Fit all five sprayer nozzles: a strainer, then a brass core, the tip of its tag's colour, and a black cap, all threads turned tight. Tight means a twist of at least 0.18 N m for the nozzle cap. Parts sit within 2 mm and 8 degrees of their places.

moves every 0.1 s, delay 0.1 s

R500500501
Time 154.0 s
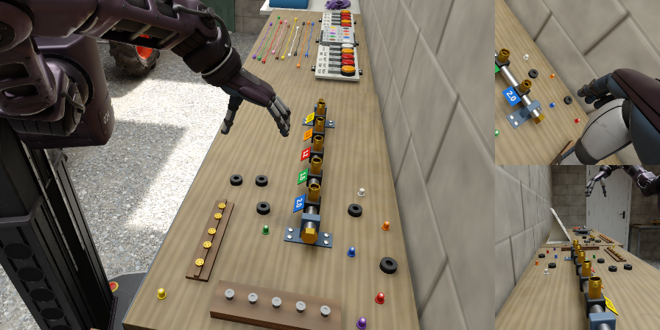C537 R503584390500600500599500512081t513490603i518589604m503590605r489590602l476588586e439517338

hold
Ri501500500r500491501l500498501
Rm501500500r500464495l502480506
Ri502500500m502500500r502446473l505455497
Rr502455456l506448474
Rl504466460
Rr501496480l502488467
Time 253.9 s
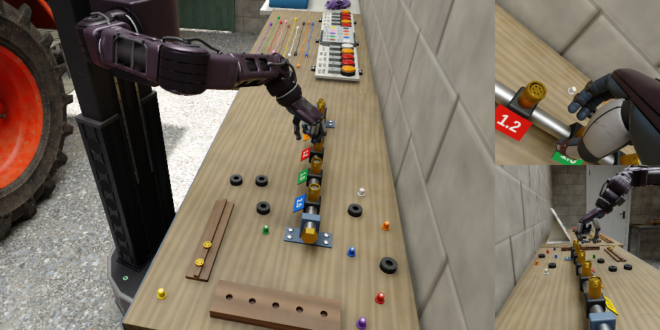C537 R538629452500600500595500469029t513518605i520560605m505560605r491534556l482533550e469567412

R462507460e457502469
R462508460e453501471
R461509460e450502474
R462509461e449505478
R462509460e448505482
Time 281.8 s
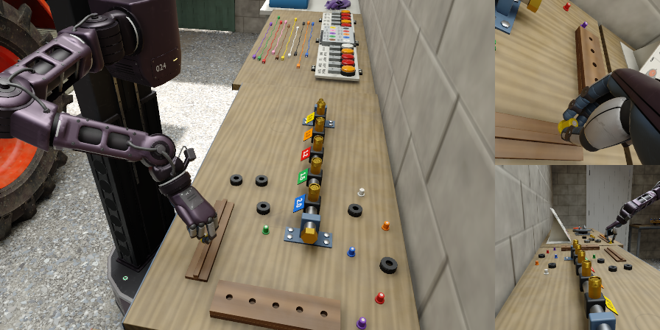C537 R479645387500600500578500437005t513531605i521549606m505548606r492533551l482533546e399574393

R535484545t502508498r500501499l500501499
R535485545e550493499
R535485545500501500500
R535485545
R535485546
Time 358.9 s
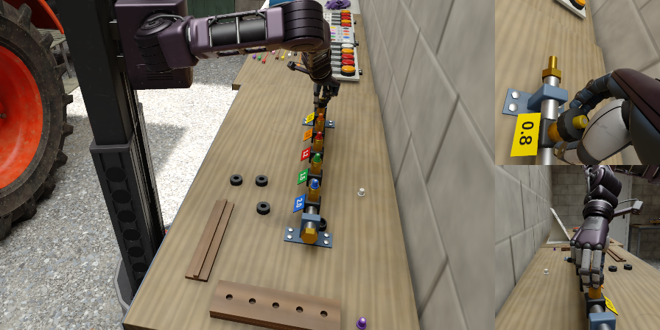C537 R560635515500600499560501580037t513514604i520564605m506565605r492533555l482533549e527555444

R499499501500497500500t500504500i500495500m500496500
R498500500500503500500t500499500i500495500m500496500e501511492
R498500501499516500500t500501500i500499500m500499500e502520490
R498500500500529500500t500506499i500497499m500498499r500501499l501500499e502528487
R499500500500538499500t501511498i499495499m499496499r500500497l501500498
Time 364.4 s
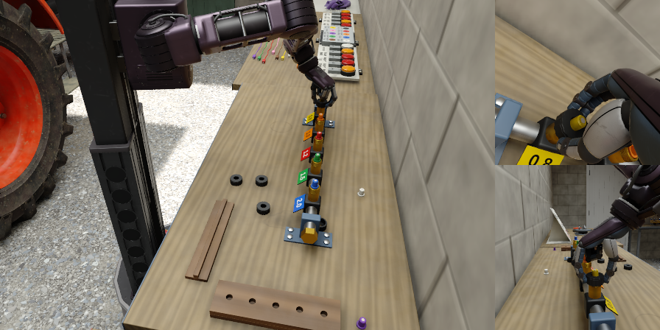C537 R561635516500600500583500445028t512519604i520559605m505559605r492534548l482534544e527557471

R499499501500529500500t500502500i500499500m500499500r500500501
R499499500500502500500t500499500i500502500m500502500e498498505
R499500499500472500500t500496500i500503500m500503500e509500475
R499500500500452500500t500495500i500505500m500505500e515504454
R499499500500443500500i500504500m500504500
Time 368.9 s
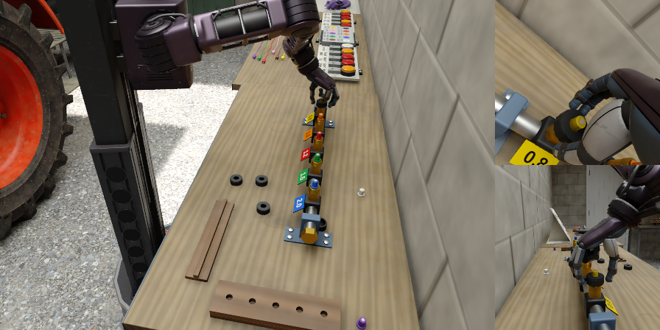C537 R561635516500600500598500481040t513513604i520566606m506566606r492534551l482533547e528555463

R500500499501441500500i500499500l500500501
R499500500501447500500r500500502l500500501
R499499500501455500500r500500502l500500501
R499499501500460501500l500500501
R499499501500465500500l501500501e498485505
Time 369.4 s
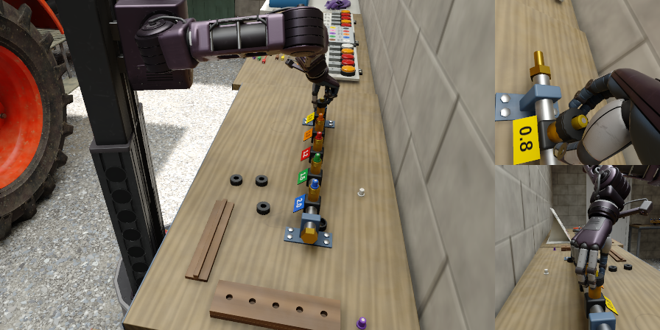C537 R560636515500600499573501568040t513513604i520565606m506565606r492534555l482533548e528558443

R501498502501470499500l501500502e500504495
R501499501501473499500l501500501e502530482
R500500500500474500500e502545479
R499500500500475500500t500505500i500494500m500494500
R498500500500483500500
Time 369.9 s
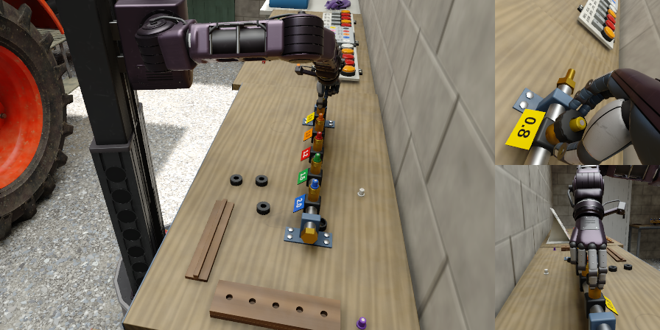C537 R561635516500600500530500595040t513513604i520565606m506565606r492534555l482533550e528564439

R498500501500491500500t500505500i500494500m500494500
Rt500504500i500496500m500499500
R499500501500498500500t500504500i500499500
Ri499497499m500497499
Rt500508498i499495498m500494498r500500498l500500498
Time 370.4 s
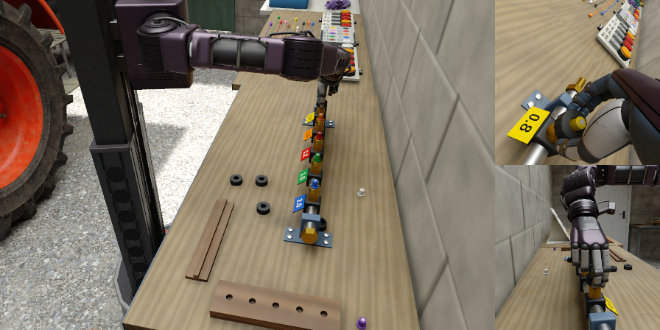C537 R561635516500600500514500599030t513518605i520559606m506561606r492534555l482533550e528571438

Rt501511497i499492498m499492497
Rr500500497
Rt500512497l500500498
R499499501499507499500r500500498
R499499501499518499500m500493499r500500498l501500498
R499499500500527500500
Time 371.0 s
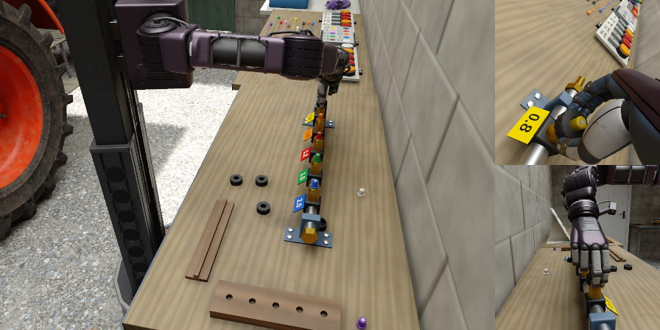C537 R561636516500600499519501598027t512519604i520558605m505559605r492534552l482533547e528570438

R498499500500530500500r500500498l500500498
R498500500500532501500e499486504
R498500500500535500500r500500498l500500498e500511495
R499500500500538500500
R499500500500545499500t503511498m500492497r500501498l500501499
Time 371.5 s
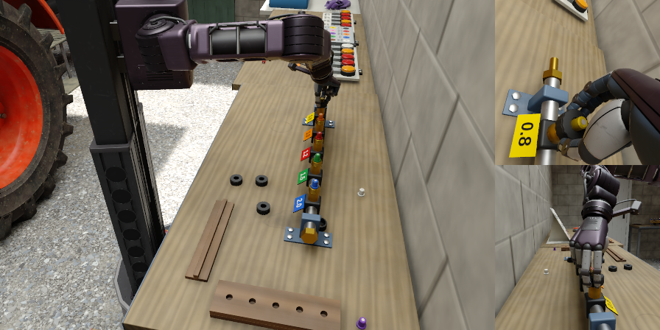C537 R560636516500600500567500575027t511519604i520558605m505560606r492534549l482533544e528562440

R499500501500553500500
R499500501500559500500e505502538
R498500501499561500500e503488552
R498500500499561500500e498476563
R498500500499561500500m500494498r499501499l500501499e492476565
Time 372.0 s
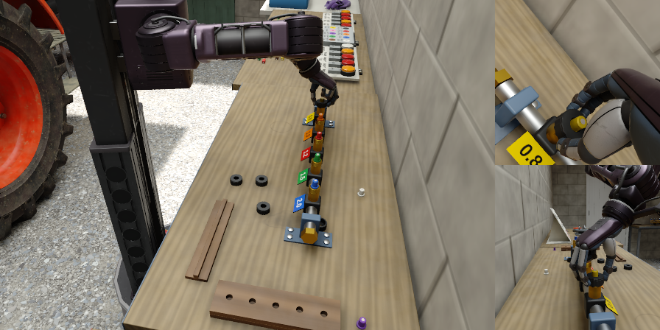C537 R561636516500600500600500492027t512519604i520558605m505559605r492534548l482534543e530565453

R498499500499562500500e487481567
R498500500498562500500e481486566
R498499500499548500500t501506499i499497499m500497499e482490551
Rt499500500i500501500m500500501r501499501l500499501
R498499500500492500500t500498500i500502500m500502500e502499495
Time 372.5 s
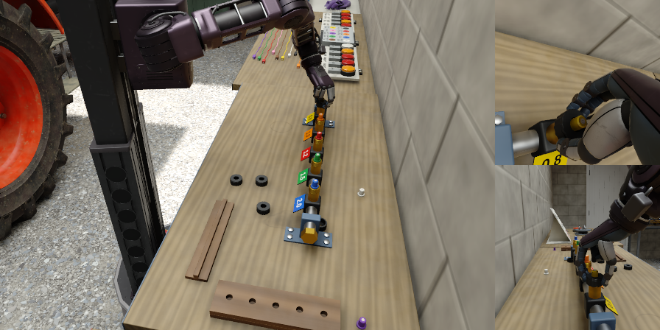C537 R561636516500600500553500415028t512519604i520559605m505560605r491535547l482535543e524556483

R498500499500465500500t500496500i500504500m500504500e512502468
R498500500501448500500t500495500i500504500m500504499e515502452
R499499500501442500500
R499499501501441500500t500498500i500503500m500502500r500500502l501499503e509502448
R498499501500441501500r499501504e508515439
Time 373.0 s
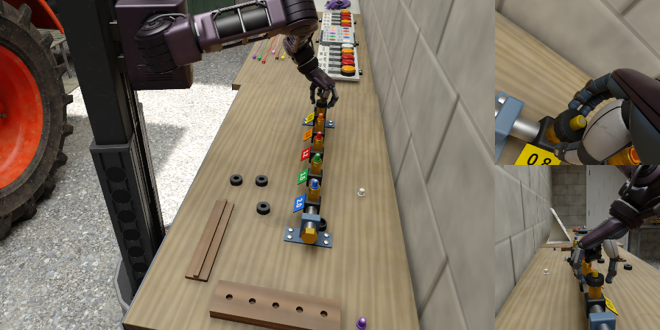C537 R561636515500600500595500468038t512513604i521563605m505564605r492534548l481534544e527555469

R499500501500442500500r499500504e505522439
R500500499501441500500
R499500500501446500500r500500502l500500501
R499500500500453500500l500500501e496489483
R499500501500459500500i499500500r500500502l500500501
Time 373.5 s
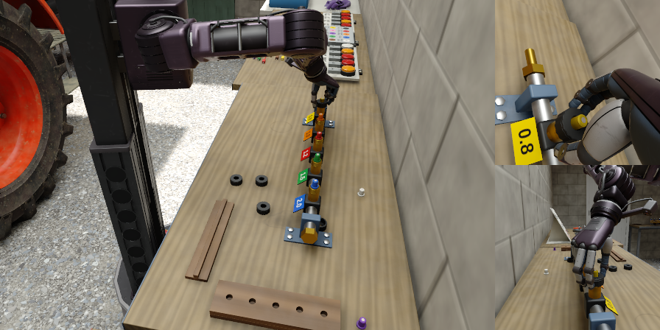C537 R560636515500600499580501560040t512513604i521565605m505565605r492534553l482533547e528560444

R499499501500463501500l500500501e497481505
R500498501501469500500r500500502l500500501e500500498
R501498502501473499500l500500501
R500500501501474500500r500500501l500500501e502543479
R499500500500475500500t500505500i500495500m500495500l501500502e501547483
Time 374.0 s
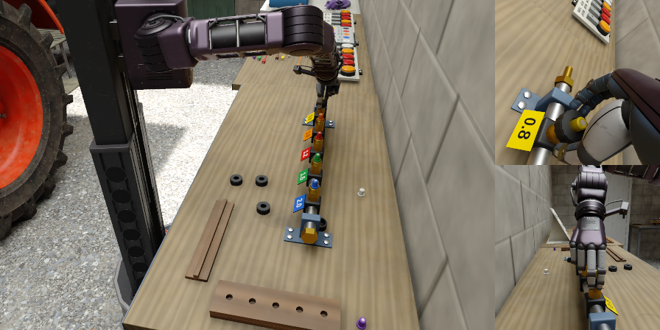C537 R561635516500600500536500593040t512513604i520565605m505565605r492534555l482533549e528558442

R499500499500481500500
R499499501500490499500t500505500i500495500m500495500
R498499502500496500500t500504500i501500500m500495500
Rt500504500m500494500
R498500501500508500500t500501500i500499500m500499500e500486503
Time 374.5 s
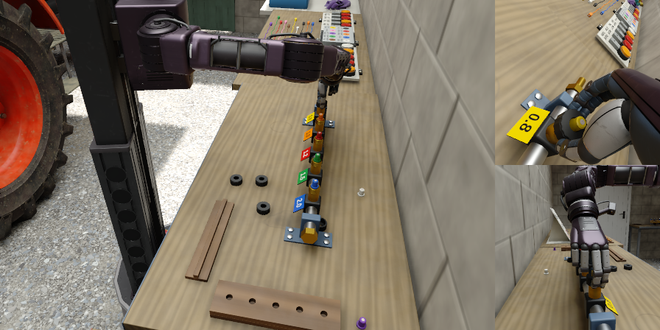C537 R561635516500600500514500599030t512518605i520561605m505559606r492534555l482533550e528571438

R499500501499520499500t501505499i499496499m500497498l500500499
R499500500499528499500t502510498i499494499m500495498r500500497l500500498
R498500500500530500500t502512498i499494499m500494498e499474509
R497500500500532501500m500494498l501500498e500499500
R498500501500536501500t502510498m500493498r500500498l501500498e501519493
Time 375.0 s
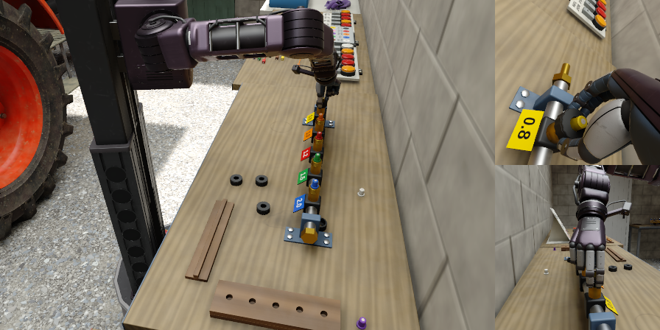C537 R560636515500600499549501587028t511519604i520560605m505559605r492534553l482533548e528559441

R499499501500540500500t504510498i500493499m500492498r500500498
R499499501500546499500r500500498l500500498
R499500501500554499500r500500498l500500498e505511526
R498500502500560499500r500500498e504496541
R498500502500561500500e502486554
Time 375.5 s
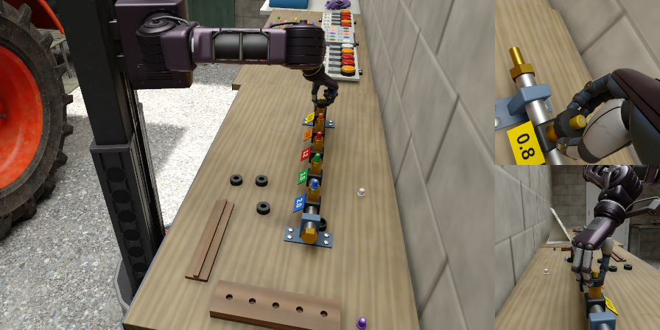C537 R561636515499600500596501529027t512519604i520560605m505559606r492534550l482533546e529567444

R498500501499562500500t502511498r500501498l500500498e497478562
R499500501499561500500e492479565
R498500501498562500500e485480567
R498500500499561500500t503511498i499495499m500495498r500501499l500501499e480485564
R498499501499544500500t501505499i499498499m500498499e483492547
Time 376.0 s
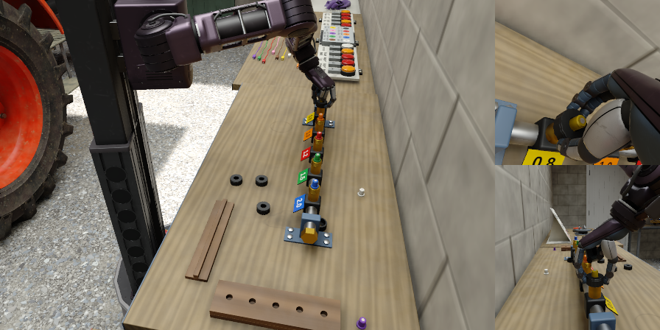C537 R561636515500600500573500432027t512519605i520559605m505558605r492535548l482533543e527558473

R499499502500519500500t499500500i500501500m500501500r500500501l500500501
R499500500500487501500t500497500i500502500m500502500r500499501e504500490
R498500499500461501500t501495500i500504500m500504500e513502464
R498500500500446500500t501494500i500506500m500506500r500500502l500500501e515502449
R499499501501442500500t501497500i500504500r500500503l500500501
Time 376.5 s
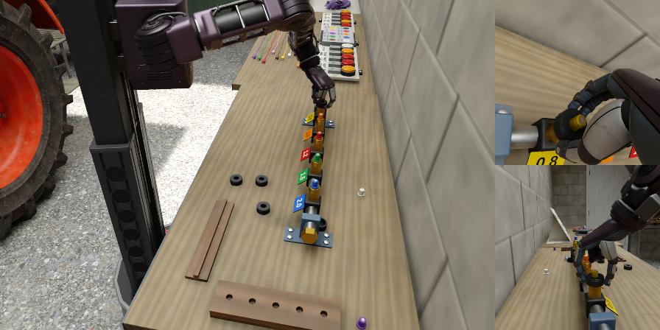C537 R560636515499600499577500436034t512515605i520562605m505562606r492535549l482533544e525556478

R499499501501441500500m500502500r500499503l500499504e509504447
R498499501500441500500r500500502e507516438
R499500500500441500500r500500502l500500503e504521441
R500500500501441500500r500500502l500500502
R500499500501447500500
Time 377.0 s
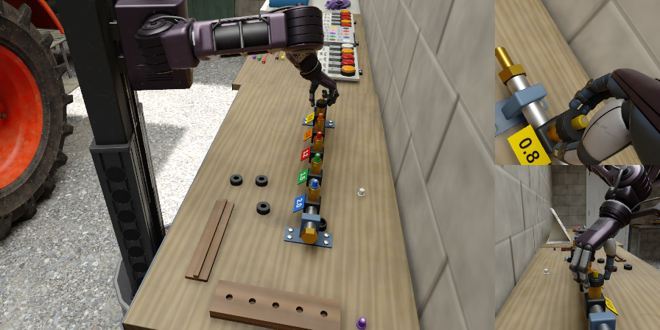C537 R560636516500600499595501532040t513513605i520565605m505565606r492534553l482533548e529560451

R499500500500454500500r500500502l501500501e496487487
R498500501500459501500l501500501
R500499501501465501500e498485506
R502498502501471499500e500506494
R501499501501474499500
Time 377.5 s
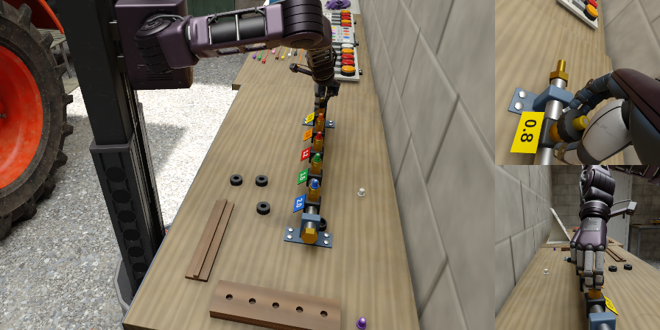C537 R560636516499600499550501587040t513513605i520565605m505565606r492534555l482533550e527555445

R499500500500474500500e502543480
R499500500500475500500t500505500i500495500m500494500e501544485
R498500500500483500500
R498500501500492500500t500505500i500495500m500494500
R498500501500497500500t500505500i500495500m500499500
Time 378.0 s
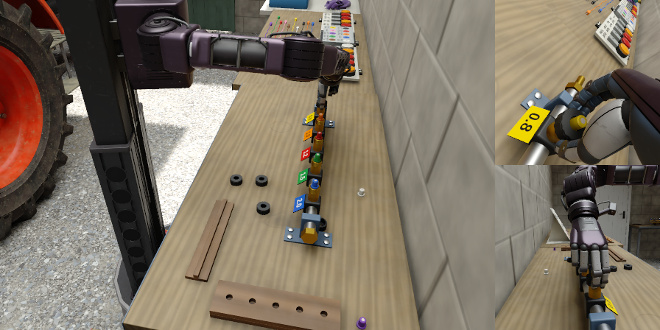C537 R561636515499600500516500599032t513517605i520561605m505561606r492534555l482533550e528571438

R499499501500500499500t500504500i500495500
R499499501500511499500t500499500i500497500e500483502
R499500501499522499500t500504499i499498499m500495498
R499500501499528500500t500509498i499496499m500493498r500500498l500500498
R498500500500529501500e499476509
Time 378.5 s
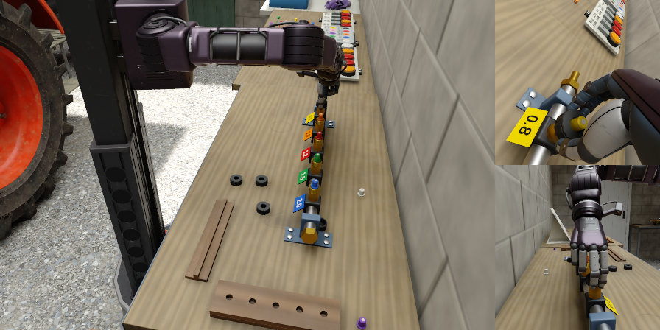C537 R560636516500600499533501595029t513518605i520559605m505560605r492534555l482533550e528565439

R498500500500533501500r499500498e500502499
R499500500500537500500t502508498r499500498l501500498e501519493
R500499500500541499500t503510498i499495499m500492498r500500498
R499499500500548499500t503511498i499494499r500500498l501500498
R499499501500555500500r500500498l500500498e505509529
